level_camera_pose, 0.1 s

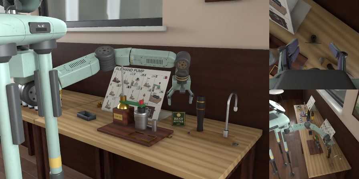R 227 382 1360, 3 91 42, 100 0 -8, 94. Base. Camera 522, 0 23 97, 100 2 0
R557595590503591542600500492094 B500500500

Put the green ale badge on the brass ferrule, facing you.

R557597590504591542600500491094
